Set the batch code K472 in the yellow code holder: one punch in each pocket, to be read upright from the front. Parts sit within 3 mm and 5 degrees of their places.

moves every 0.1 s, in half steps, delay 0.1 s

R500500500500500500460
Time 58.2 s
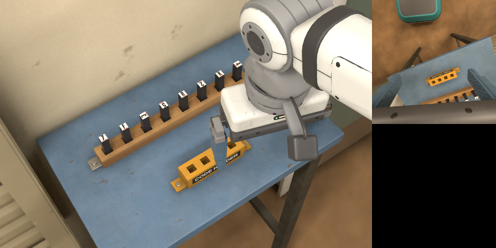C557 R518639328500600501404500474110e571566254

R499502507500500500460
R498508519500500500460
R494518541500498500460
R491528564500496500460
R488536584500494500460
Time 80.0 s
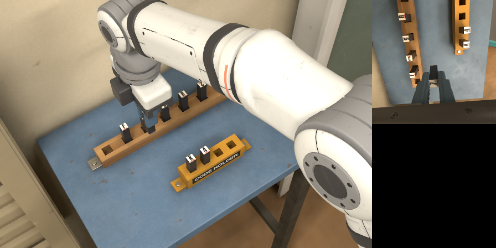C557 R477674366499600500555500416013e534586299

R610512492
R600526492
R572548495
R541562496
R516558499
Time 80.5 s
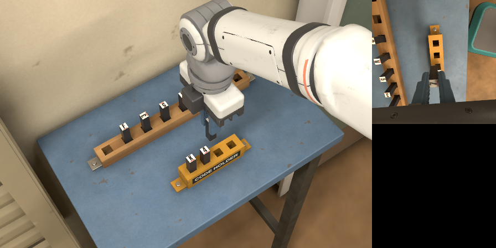C557 R502680364499600500555500416013e547579294

R506540499
R501520498
hold
hold
R500498500
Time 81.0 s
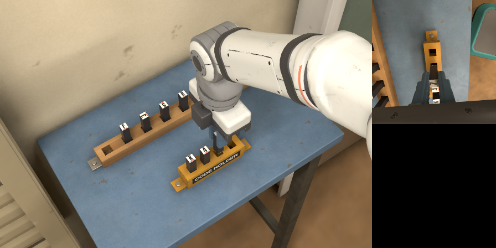C557 R505689364500600500555500416013e546581297

hold
R500500500
R500504500
R500508500500502500500
R500510500
R500512500
R500512500
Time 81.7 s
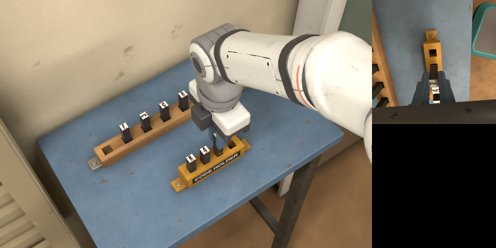C557 R504690364500600500554500416013e545581298

R500512500
R500510500
R500510500
R500510500
R500512500
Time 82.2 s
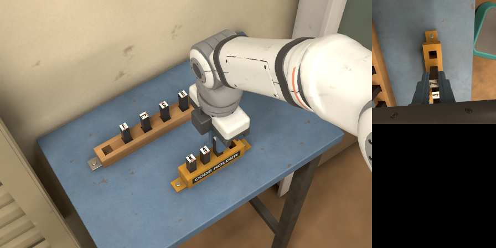C557 R504694364500600500554500416013e544582299

R500512500
R500510500
R500506500
hold
hold
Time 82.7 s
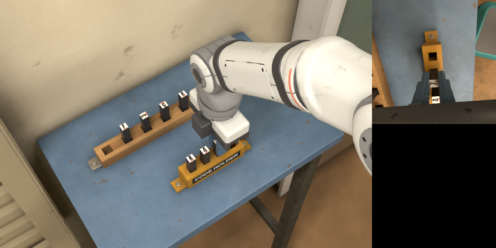C557 R505696364500600500554500416013e544583300

R500502500500500500515
hold
hold
hold
hold
hold
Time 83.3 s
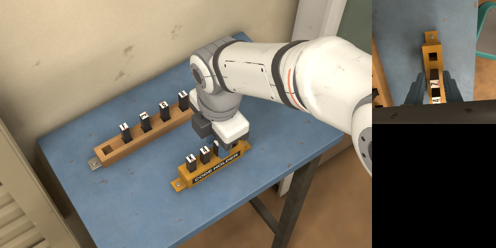C557 R504696364500600500554500416028e544583300

R500496500
R500484500
R500470500
R498456506
R496450518
R490460548
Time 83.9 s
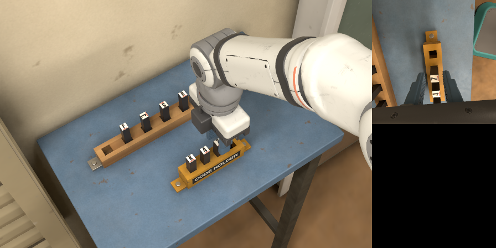C557 R504691364500600500554500416028e545582298

R484476579
R478494602
R478500610
R478506602
R483512590
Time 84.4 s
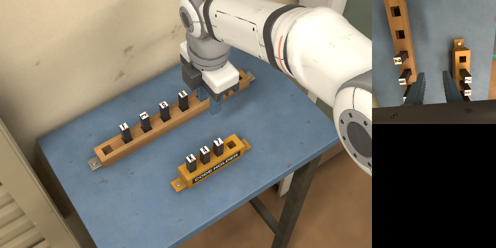C557 R500685384500600499554499416028e542590310

R486520563
R493520535
R496510512
R500502503
hold
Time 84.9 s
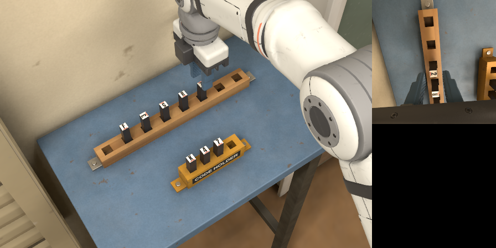C557 R498689398500600499554499416028e538601320

hold
R500500500
R500506500
R498514499500498500500
R498528499
R500536500
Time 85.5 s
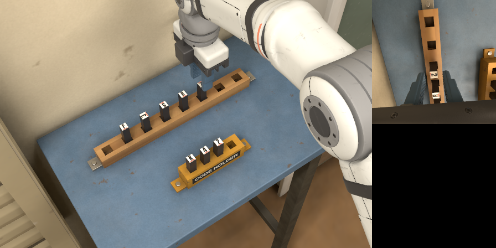C557 R498690398500600500555500416028e538601320

R501534498
R501522498
R501510498
R500502500
hold
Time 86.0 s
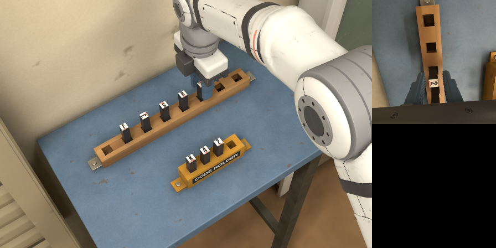C557 R498697398500600500555500416028e537603322

R500498500500500500472
hold
hold
hold
hold
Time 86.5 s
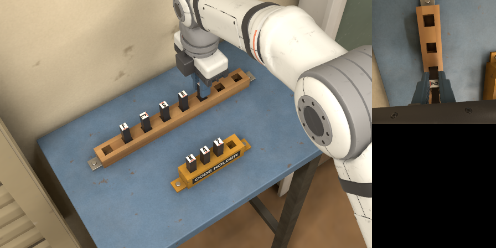C557 R498697398500600500555500416014e537603322

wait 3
R500486500
R500470500
R500442497502506501500
R502424494500520500500
R505430486501552498500
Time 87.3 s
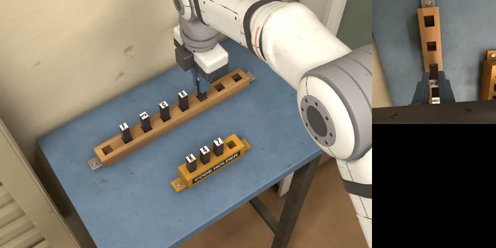C557 R498692398500600500554500416013e538601320

R509450479501582498500
R511470473500600500500
R513478470500604500500
R515486468500604500500
R515490468500604500500
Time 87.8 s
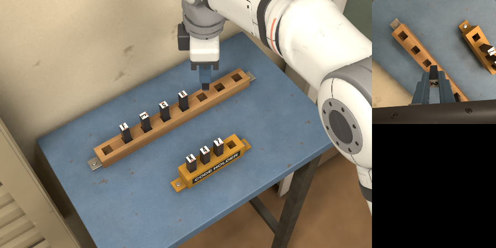C557 R500680393500600500489500401013e541593314

R515492468498606499500
R515494468498606499500
R513496467500604500500
R514496465501604498500
R516498467500604500500
